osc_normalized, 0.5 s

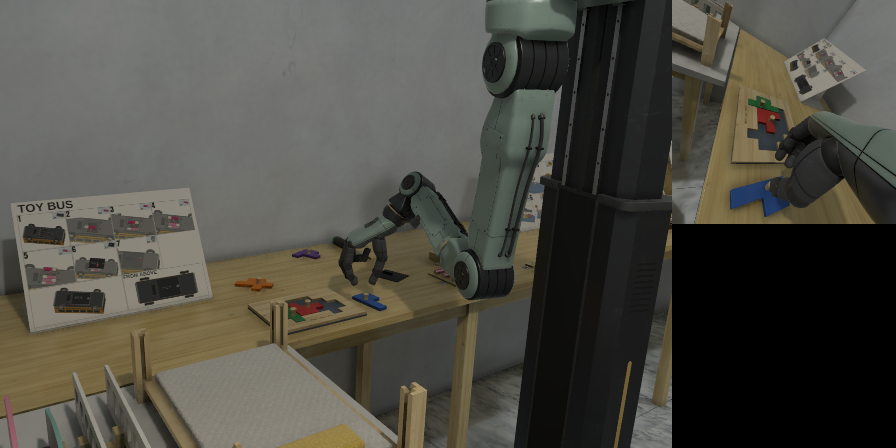R 224 -402 71, 1 0 -100, 97 -25 1, 26, tips 19 33 148, 31 79 150, 8 78 150, -13 48 80. Base. Camera 654 918 576, -25 -93 -25, -97 25 2

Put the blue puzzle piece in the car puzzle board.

[-0.073, -0.022, -0.111, -0.005, 0.006, 0.076, 0.55, 0.000, 0.000, 0.000, 0.000, 0.000, 0.000, 0.000, 0.000, 0.000, 0.000, 0.000, 0.000, 0.000, 0.000, 0.000]
